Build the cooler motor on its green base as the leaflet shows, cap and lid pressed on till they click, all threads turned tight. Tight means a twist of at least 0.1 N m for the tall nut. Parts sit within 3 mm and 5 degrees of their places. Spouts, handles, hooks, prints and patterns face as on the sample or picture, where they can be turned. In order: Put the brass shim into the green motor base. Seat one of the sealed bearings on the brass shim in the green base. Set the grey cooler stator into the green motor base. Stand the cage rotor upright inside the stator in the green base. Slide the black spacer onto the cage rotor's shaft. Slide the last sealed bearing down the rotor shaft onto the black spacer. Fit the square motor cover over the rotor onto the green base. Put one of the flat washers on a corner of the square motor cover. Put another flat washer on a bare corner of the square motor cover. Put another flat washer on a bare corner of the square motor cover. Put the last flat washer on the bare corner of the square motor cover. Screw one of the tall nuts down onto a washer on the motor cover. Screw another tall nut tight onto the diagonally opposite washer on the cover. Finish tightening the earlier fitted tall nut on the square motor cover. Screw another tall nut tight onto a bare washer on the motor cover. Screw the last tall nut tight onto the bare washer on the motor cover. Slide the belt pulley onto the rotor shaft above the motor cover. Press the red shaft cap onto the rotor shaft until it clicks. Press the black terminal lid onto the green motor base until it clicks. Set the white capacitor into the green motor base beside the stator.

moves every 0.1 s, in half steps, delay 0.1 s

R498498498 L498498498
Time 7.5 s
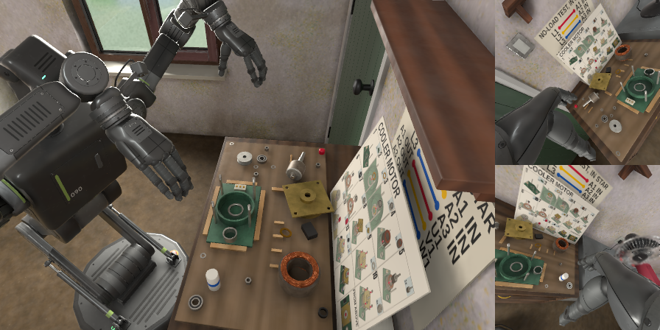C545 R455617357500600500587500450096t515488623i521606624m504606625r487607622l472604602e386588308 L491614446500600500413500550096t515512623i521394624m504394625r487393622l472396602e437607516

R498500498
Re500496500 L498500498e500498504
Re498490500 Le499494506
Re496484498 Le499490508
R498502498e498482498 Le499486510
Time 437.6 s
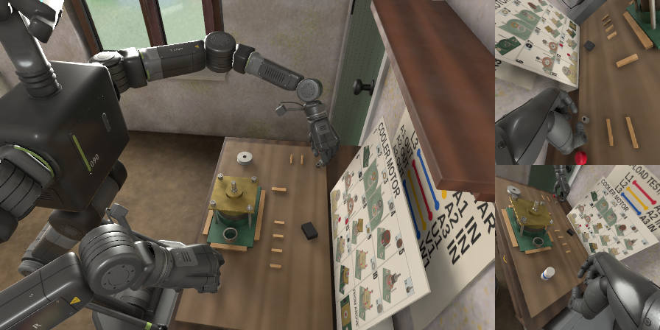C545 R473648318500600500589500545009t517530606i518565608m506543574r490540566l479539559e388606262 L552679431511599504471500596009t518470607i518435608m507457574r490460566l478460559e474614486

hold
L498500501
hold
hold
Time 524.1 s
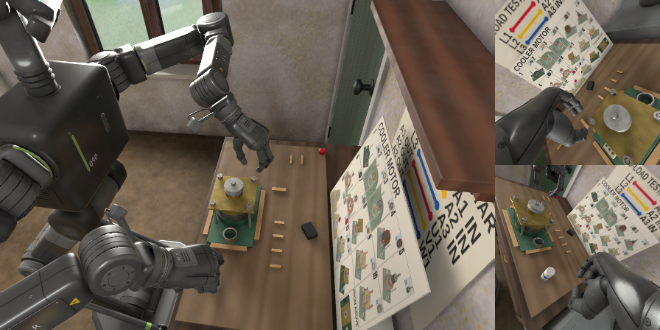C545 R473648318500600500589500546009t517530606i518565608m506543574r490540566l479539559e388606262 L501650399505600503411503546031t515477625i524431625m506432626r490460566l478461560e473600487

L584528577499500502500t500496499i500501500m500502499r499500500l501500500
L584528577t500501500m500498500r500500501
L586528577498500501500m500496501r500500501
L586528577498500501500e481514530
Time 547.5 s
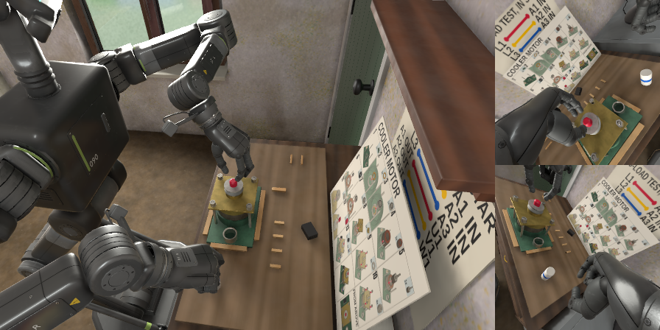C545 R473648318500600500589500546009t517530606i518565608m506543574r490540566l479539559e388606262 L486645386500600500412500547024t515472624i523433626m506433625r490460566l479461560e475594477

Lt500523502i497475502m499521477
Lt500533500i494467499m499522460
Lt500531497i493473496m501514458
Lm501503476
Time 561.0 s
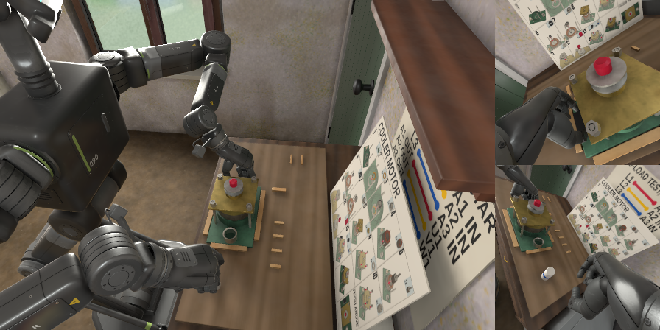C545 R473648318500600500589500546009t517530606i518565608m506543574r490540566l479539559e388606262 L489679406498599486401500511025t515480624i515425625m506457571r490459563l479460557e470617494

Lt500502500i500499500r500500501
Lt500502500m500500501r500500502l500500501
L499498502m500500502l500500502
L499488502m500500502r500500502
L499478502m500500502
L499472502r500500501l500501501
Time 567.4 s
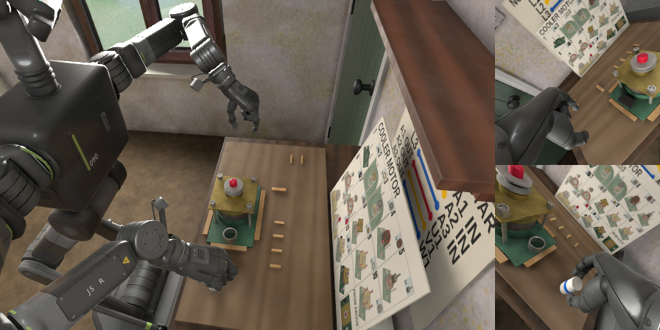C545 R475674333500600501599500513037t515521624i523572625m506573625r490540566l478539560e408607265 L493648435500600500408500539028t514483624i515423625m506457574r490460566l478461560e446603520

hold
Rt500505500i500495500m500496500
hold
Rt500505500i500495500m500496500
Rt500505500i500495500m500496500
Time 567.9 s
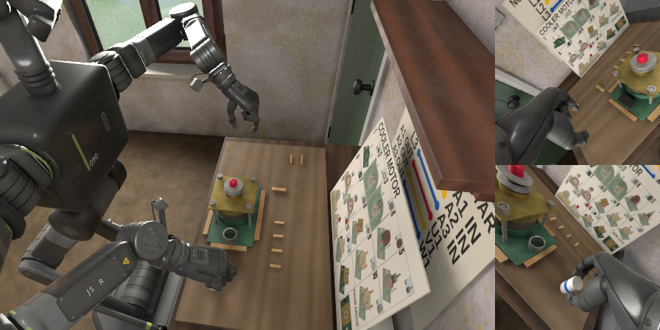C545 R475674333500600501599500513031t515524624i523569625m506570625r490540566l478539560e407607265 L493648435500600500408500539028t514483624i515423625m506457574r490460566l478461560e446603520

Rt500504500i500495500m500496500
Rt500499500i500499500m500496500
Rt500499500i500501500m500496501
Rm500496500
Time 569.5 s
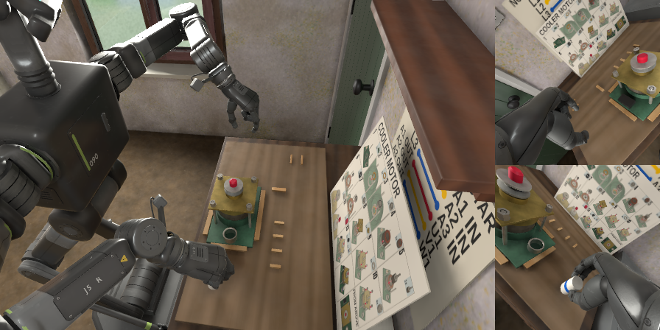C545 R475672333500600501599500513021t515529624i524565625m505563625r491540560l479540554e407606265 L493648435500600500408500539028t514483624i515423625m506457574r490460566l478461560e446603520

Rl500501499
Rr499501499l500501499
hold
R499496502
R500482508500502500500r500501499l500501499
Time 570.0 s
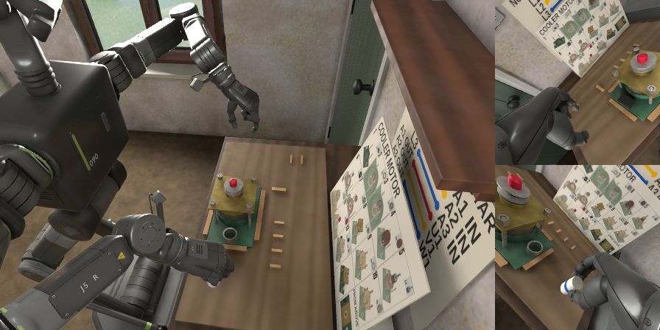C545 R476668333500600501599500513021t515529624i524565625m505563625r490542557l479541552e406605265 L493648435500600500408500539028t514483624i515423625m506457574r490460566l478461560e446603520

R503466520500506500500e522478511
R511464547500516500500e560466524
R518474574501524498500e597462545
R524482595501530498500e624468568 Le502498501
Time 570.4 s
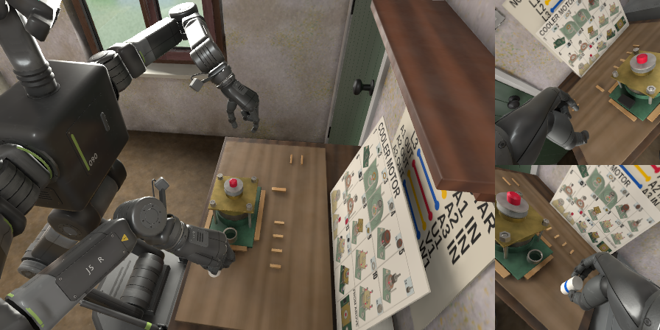C545 R477663338500600501600500506021t515529624i524565625m505563625r490542556l478542551e411602267 L493648435500600500408500539028t514483624i515423625m506457574r490460566l478461560e446603520

R526484597502530499500t503527490i498486495m500488495r500501500e622476580
R522486594503530497500t504530488i498484494m500486494e613478590
R517498582502528499500t504533486i497482493m500485493e597488589
R510510557501520498500t504530488i497484494m500486494e568500566
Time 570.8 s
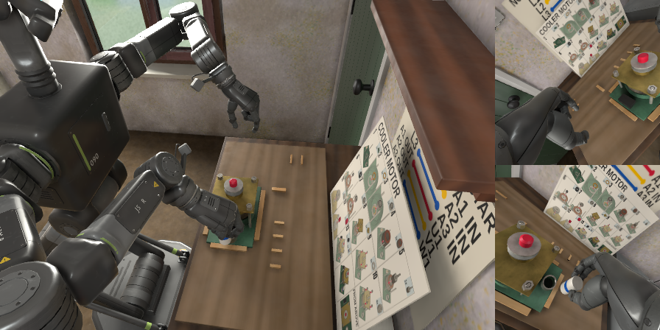C545 R482661357502600502599499485020t515529624i524565625m505563625r490543556l478542551e435596282 L493648435500600500408500539028t514483624i515423625m506457574r490460566l478461560e445602520

R506520529t504531487i497483494e537510538
R502518507501504498500t503524492i498486496m500489496
R500512500t503522493i498487496
R498504499t503522492
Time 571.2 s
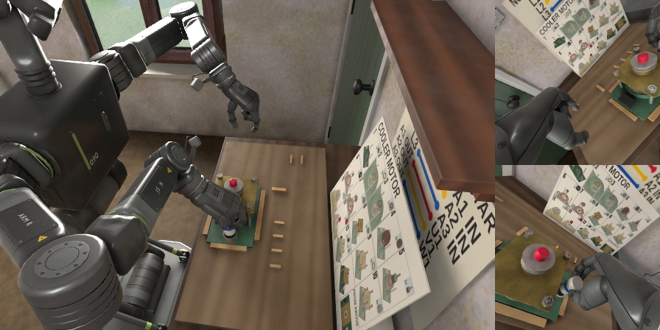C545 R483664364502600502598498478020t515529624i524565625m505563625r490543556l478542551e445597292 L493648435500600500408500539028t514483624i515423625m506457574r490460566l478461560e445602520

Rt502523492
R498500501
hold
hold
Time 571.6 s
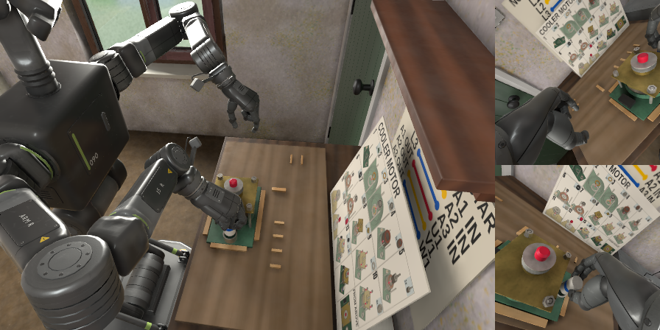C545 R483665364503600502598498478020t515529624i523566625m505563625r490543556l478542551e445598292 L493648435500600500408500539028t514483624i515423625m506457574r490460566l478461560e445602520

L499498498
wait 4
R497498497
hold
hold
Rt501522492
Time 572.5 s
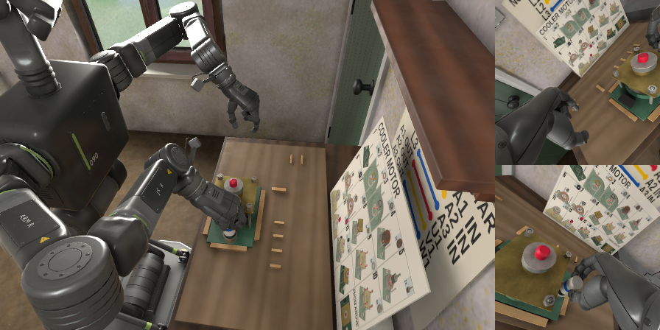C545 R483665364503600502598498478020t515529624i523566625m505563625r490543556l478542551e445598292 L493648435500600500408500539028t514483624i515423625m506457574r490460566l478461560e446602520

hold
hold
R499506502
R499516504
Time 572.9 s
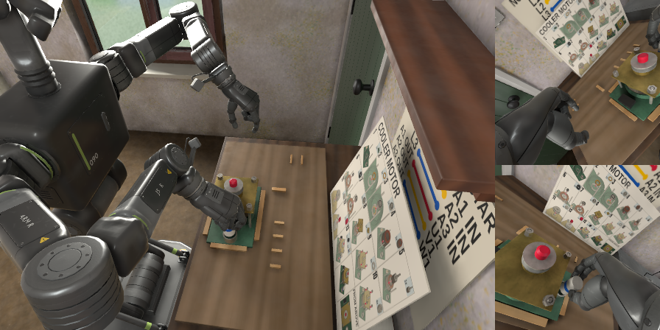C545 R483665364503600502598498478021t515529624i523565625m505563625r490543556l478542551e445598292 L493648435500600500408500539028t514483624i515423625m506457574r490460566l478461560e446602520

R499520504498500499500
R498520499
R499520498
R499522498t501524492i499486496m500489495
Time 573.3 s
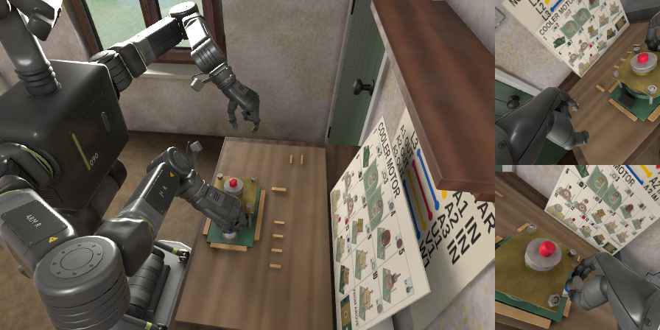C545 R483669364503600501598497478020t515529624i523565625m505562625r490543556l478542551e446600293 L493648435500600500408500539028t514483624i515423625m506457574r490460566l478461560e446602520

Rt502528490i498484495m500487494
R499512498t502531488i498483494m500486493
R499510498t503532487i497482494m500485493
hold
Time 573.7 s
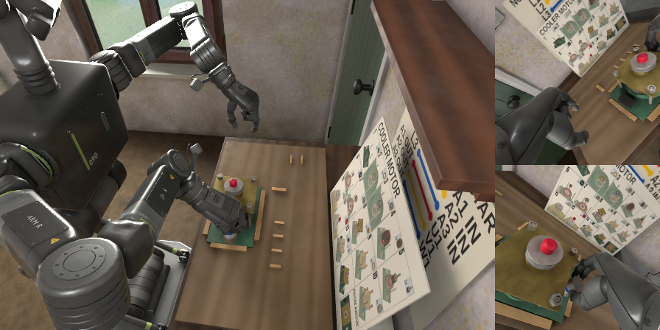C545 R483670364503600502598497478020t514529624i524564625m506562625r490543556l478542551e447601293 L493648435500600500408500539028t514483624i515423625m506457574r490460566l478461560e446602520

hold
R499516498
R499524498
R497532497
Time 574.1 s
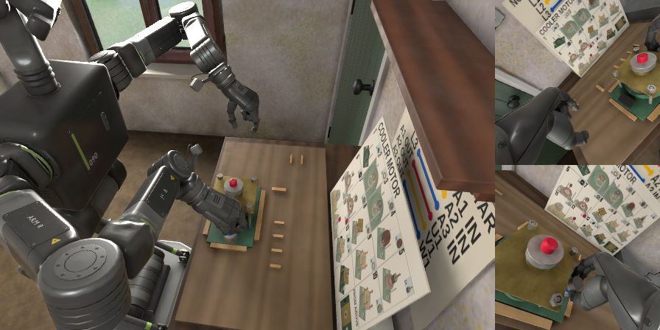C545 R483671364503600501598497478020t514529624i524564625m506562625r490543556l478542551e447602293 L493648435500600500408500539028t514483624i515423625m506457574r490460566l478461560e446602520

R497530497e505512504
R499524498
Rt505533486i498484494
R499510498
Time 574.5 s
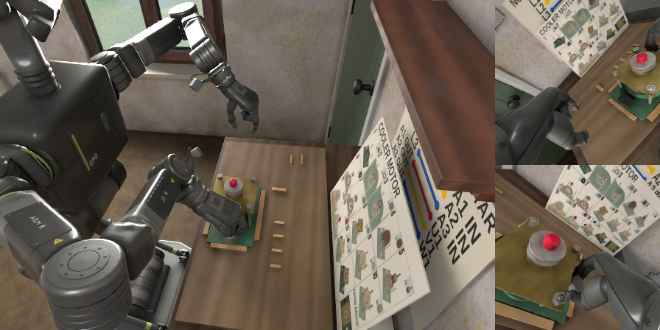C545 R483673364504600502597496478020t514529624i524564625m506562625r490543556l478542551e447603293 L493648435500600500408500539028t514483624i515423625m506457574r490460566l478461560e446603520

R497500497
R499498498
hold
hold
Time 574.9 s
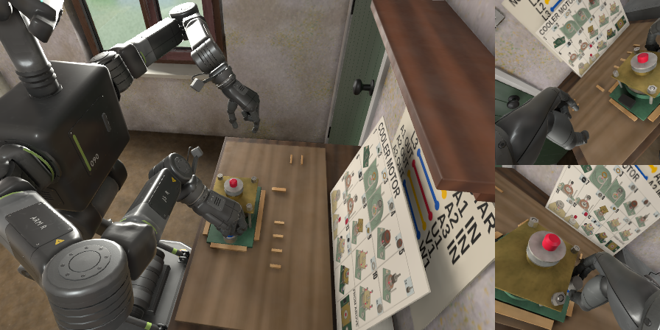C545 R483673364503600501598497478020t514529624i525564625m506563625r490543556l478542551e447602293 L493648435500600500408500539028t514483624i515423625m506457574r490460566l478461560e446603520

hold
Rt502517495i498491498m500492497
Rt500499500i500499500m500499500
Ri500501500m500501500
Rt500499500i500501500m500502500
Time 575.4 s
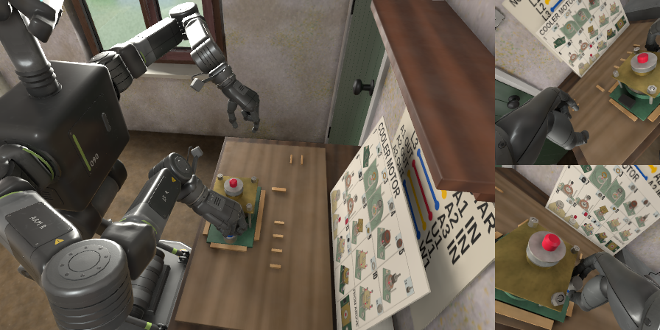C545 R483673364503600501598497478022t514527624i525565626m506563625r490543556l478542551e447602293 L493648435500600500408500539028t514483624i515423625m506457574r490460566l478461560e446603520

Rt500499500i500502500m500502500
Rt500498500i500503500m500503500
Rt500494500i499507500m500507500r500498503l500499503
Rt501495500i499505500r500499503
Rt501497500i499502500m500504500r500498507l501498506
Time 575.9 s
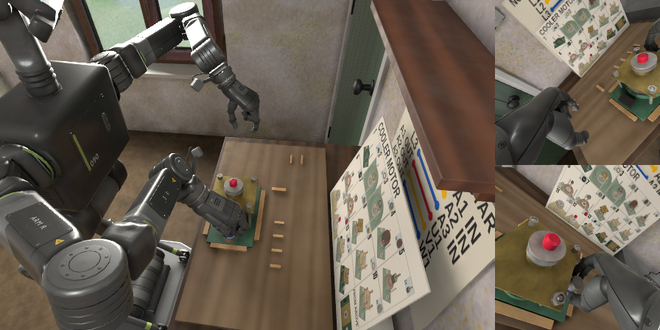C545 R483673364503600501598498478032t514523624i525571626m506569625r490542558l478541552e447602293 L493648435500600500408500539028t514483624i515423625m506457574r490460566l478461560e446603520

Rl500499504
R498490499r500500504l500500503
R498474499r500500502l500500502
R498460499r500500502
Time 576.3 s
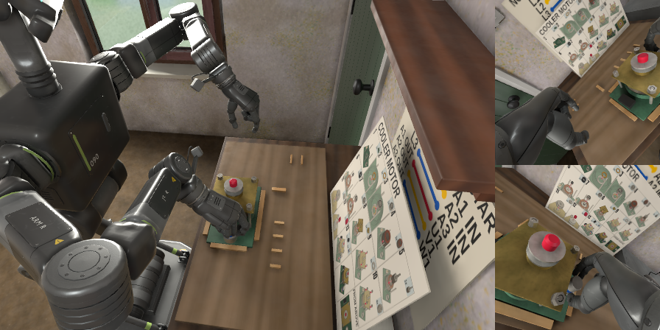C545 R483672364503600501598498478035t515521624i524572626m506572625r490541563l478540557e447602293 L493648435500600500408500539028t514483624i515423625m506457574r490460566l478461560e446603520

R498454499
R498462499l500500501e492474498
Rr500499501
R499494498
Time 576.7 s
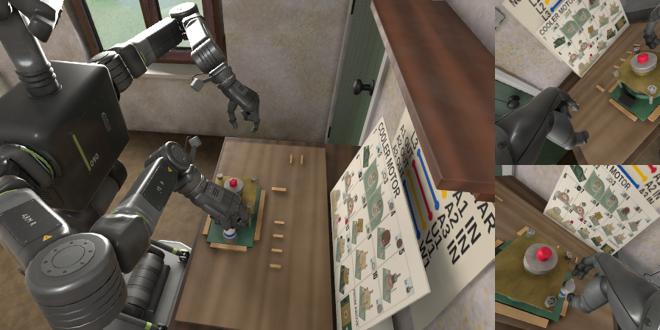C545 R483664364503600501598497478035t515521624i524571626m506572625r490541565l478540558e446598293 L493648435500600500408500539028t514483624i515423625m506457574r490460566l478461560e446603520

Rl501499501
hold
R498494499t500497500i500503500m500503500
R495478494t500492500i500509500m500509500
R494458486t500486500i500514500m500514500
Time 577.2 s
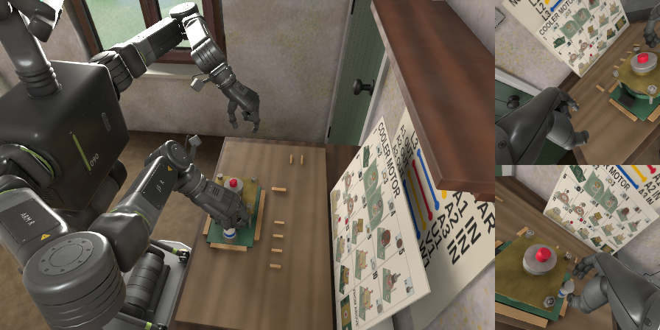C545 R483664364503600501598498478038t515520624i524573626m506573625r490540566l479539560e446597293 L493648435500600500408500539028t514483624i515423625m506457574r490460566l478461560e446603520

R485442460t500485500i500515500m500515500
R477436437499500502500
R471438421t500495500e416476431
R469442414499500502500m500501500e405480433
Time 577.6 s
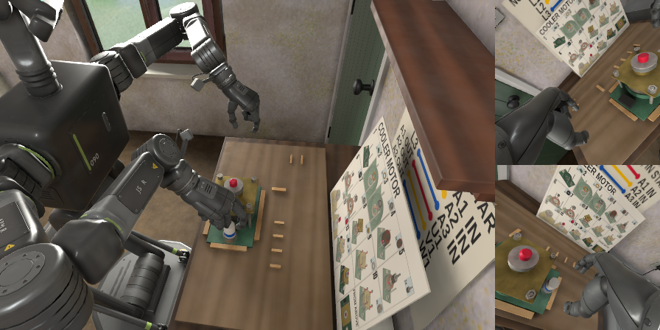C545 R481654358503600501598498478068t515506624i524588626m507588625r490540566l479539560e438593286 L493648435500600500408500539028t514483624i515423625m506457574r490460566l478461560e446603520

R467442413499500502500
R468444416499500504500
R469446416
R470456418
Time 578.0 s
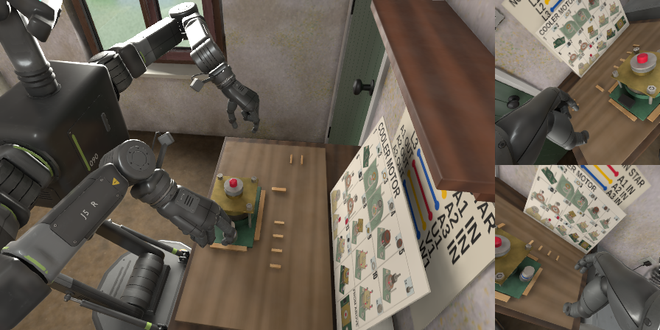C545 R474641338501600501598499478070t515504624i524589626m507589625r490540566l479539560e418591272 L493648435500600500408500539028t514483624i515423625m506457574r490460566l478461560e446603520

R477486437499500502500
R486518463
R496524486
hold
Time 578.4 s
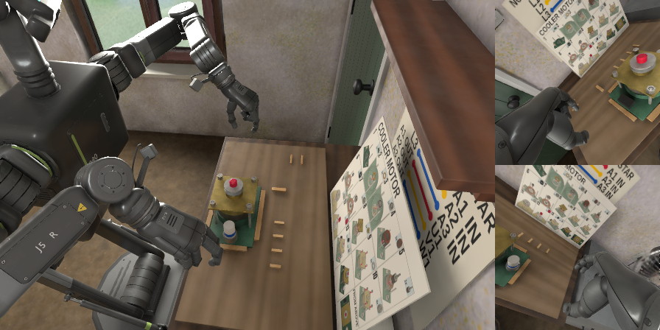C545 R470639328500600501598500478070t515504624i524589626m507589625r490540566l479539560e404596266 L493648435500600500408500539028t514483624i515423625m506457574r490460566l478461560e446603520

R502500501
hold
hold
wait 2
R502500501
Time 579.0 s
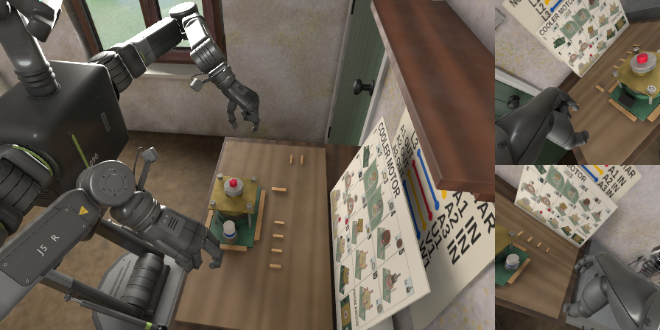C545 R470641327500600500598500478070t515504624i524589626m507589625r490540566l479539560e403597265 L493648435500600500408500539028t514483624i515423625m506457574r490460566l478461560e446603520

hold
hold
hold
hold
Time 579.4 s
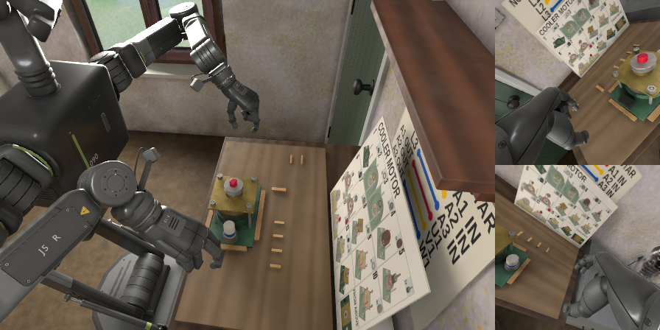C545 R470641327500600500598500478070t515504624i524589626m507589625r490540566l479539560e403597265 L493648435500600500408500539028t514483624i515423625m506457574r490460566l478461560e446603520

hold
hold
hold
hold
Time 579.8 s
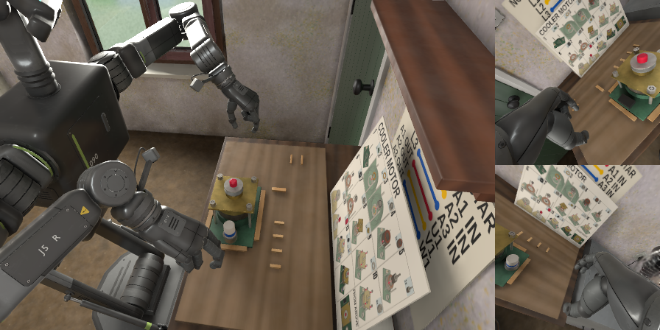C545 R470641327500600500598500478070t515504624i524589626m507589625r490540566l479539560e403597265 L493648435500600500408500539028t514483624i515423625m506457574r490460566l478461560e446603520

hold
hold
hold
hold
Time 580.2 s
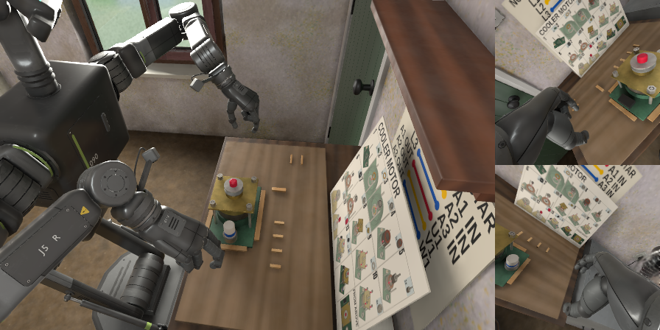C545 R470641327500600500598500478070t515504624i524589626m507589625r490540566l479539560e403597265 L493648435500600500408500539028t514483624i515423625m506457574r490460566l478461560e446603520

done
